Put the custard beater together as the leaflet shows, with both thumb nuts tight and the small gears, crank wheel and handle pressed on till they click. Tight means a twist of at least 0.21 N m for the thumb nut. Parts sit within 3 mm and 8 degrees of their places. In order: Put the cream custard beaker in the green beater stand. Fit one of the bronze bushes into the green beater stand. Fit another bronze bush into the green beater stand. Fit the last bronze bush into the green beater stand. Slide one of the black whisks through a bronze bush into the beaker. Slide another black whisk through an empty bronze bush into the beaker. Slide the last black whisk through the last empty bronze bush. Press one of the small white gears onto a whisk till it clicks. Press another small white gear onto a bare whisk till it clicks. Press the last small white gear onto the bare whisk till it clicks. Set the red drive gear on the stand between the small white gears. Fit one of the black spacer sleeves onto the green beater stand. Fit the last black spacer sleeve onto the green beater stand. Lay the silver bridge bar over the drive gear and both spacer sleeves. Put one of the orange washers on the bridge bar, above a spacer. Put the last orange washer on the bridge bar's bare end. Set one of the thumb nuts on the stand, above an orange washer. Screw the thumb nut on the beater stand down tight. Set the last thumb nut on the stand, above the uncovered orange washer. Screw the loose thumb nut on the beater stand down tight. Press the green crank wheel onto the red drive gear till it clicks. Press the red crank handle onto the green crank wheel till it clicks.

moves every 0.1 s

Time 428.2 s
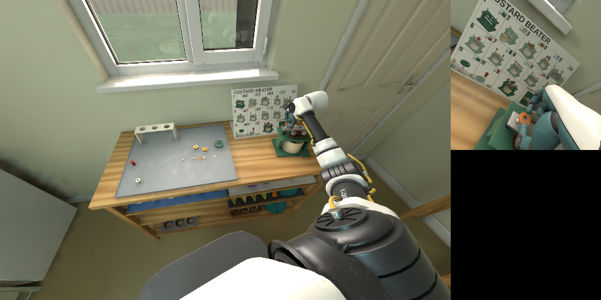C549 R577627409499600500496500600009t518529607i518563608m506545563r490543556l478541551e580595306 E475548

hold
hold
R500499499
R500500499
R500502499
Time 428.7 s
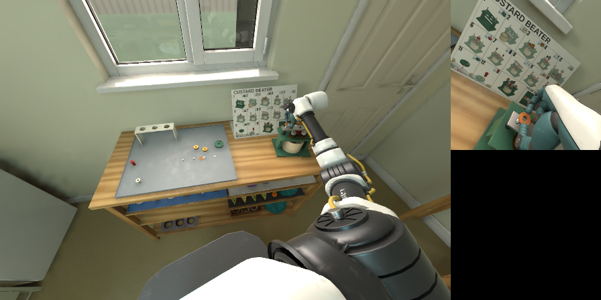C549 R577627409500600500496500600009t518529607i518563608m506545562r489543556l478541551e580595306 E475548

R500503499
R500503499
R500503499
R500503499
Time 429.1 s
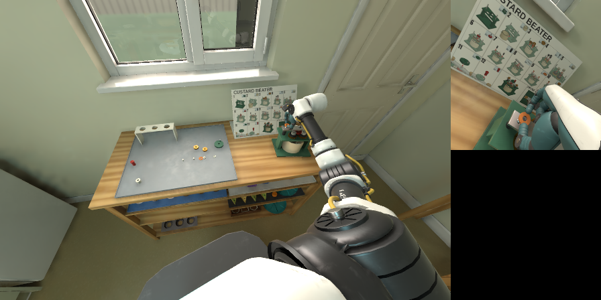C549 R578629409500600500496500600009t518529607i518563607m506545562r489543556l478541551e579596306 E475548

R499503499
R500504499
R500504499
R500503499
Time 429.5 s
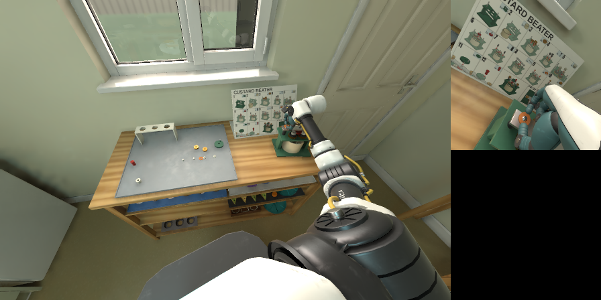C549 R578631409500600500496500600009t518529607i518562607m506545562r489543556l478541551e579597306 E475548

R499503499
R499502499
hold
hold
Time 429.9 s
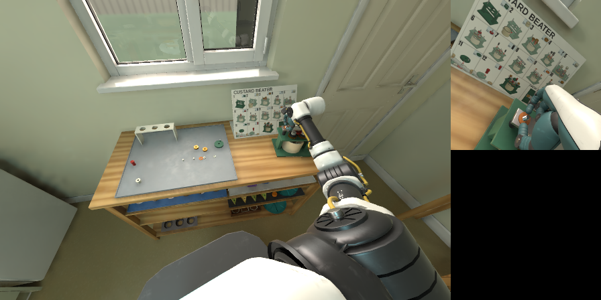C549 R578633409500600500496500600009t518529607i518562607m506545562r489543556l478541551e578597306 E475548

hold
R500494499
R500490498
R499484498
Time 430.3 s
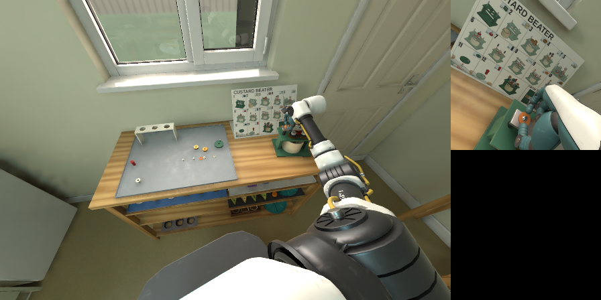C549 R578631409500600500496500600009t518529607i518562607m506545562r489543556l478541551e579597305 E475548

R501482497500501499500
R505486490500505497500
R510493482499509495500i500496499m500500501
R513498476499511493500m500500502r500500501l501500501
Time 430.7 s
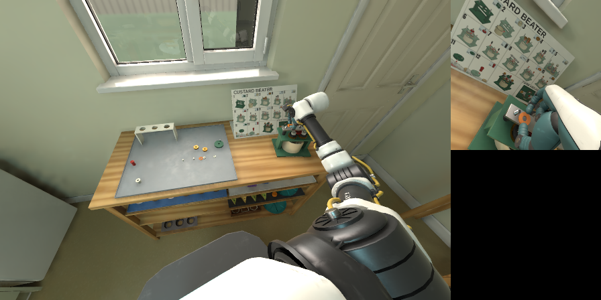C549 R581627404505600499505501600009t518529607i518563608m506545563r489543556l478541551e583595303 E475548

R516500474499512492500
R515503474499512492500
R513505477499511493500
R509510484500508495500m500499501r500499501l500499501
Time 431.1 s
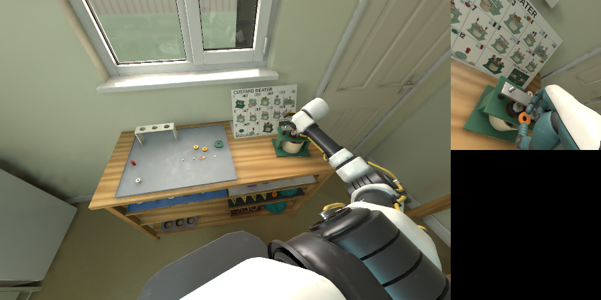C549 R587629395515599497521500598009t518529607i518563608m506545564r490543557l478541552e592592295 E475548

R505514491500505497500
R501514496
R499512498499501499500
R499509500
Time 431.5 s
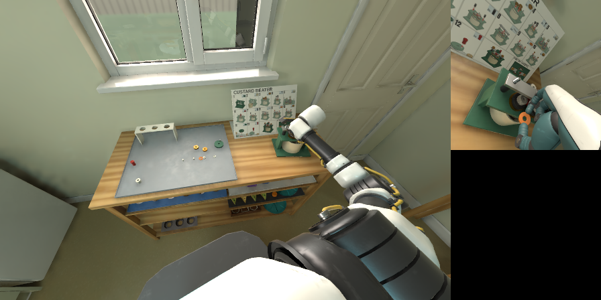C549 R588635393517598496525500597009t518529607i518563608m506544565r490542558l478540553e592595292 E475548

R499506502
hold
hold
hold
hold
